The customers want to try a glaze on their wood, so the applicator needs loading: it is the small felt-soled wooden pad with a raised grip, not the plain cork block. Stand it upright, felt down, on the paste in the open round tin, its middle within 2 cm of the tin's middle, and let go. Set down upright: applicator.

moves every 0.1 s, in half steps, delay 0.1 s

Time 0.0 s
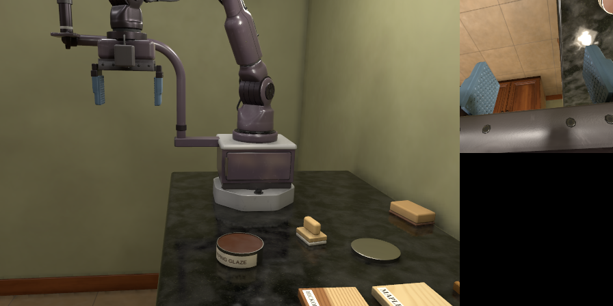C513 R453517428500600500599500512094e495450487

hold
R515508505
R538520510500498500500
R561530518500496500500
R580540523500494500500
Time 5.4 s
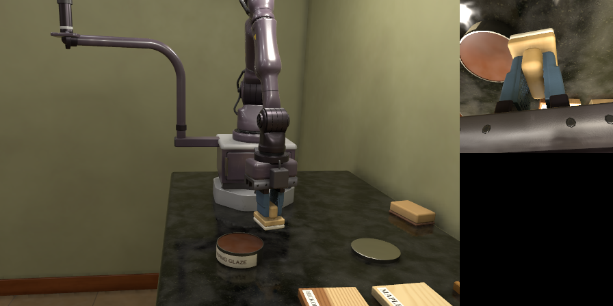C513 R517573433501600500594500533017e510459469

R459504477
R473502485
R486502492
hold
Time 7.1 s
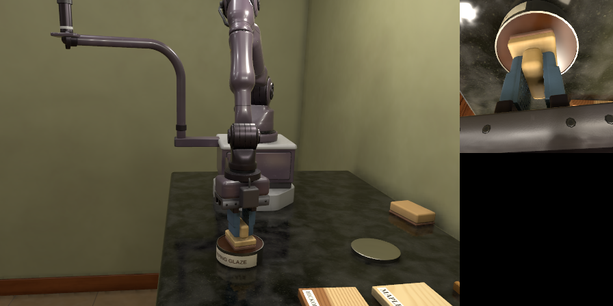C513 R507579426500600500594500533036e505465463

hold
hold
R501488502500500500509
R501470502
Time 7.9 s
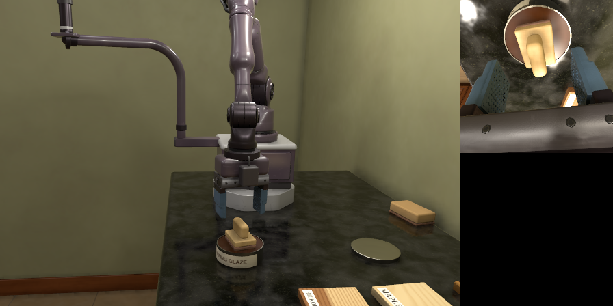C513 R505565429500600499594500533085e505456474

R485446546502500499509
R487460538
R492476526
hold
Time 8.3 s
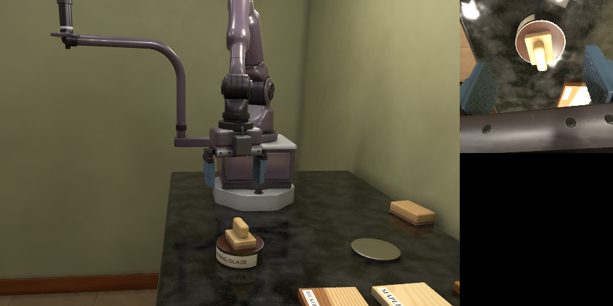C513 R503556437500600500594500533094e505449484

R499500503
hold
hold
hold
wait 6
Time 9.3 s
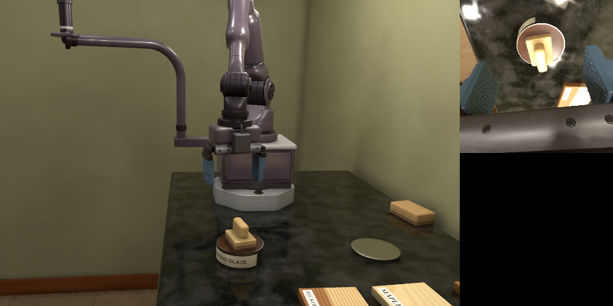C513 R503556438500600500594500533094e505449485

hold
hold
hold
hold
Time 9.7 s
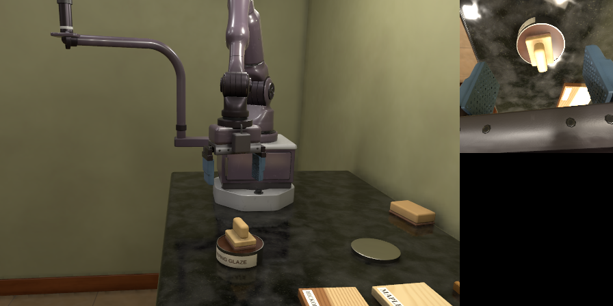C513 R503556438500600500594500533094e505449485

hold
hold
hold
hold
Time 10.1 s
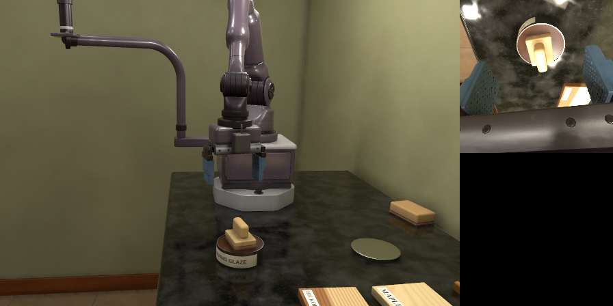C513 R503556438500600500594500533094e505449485

done
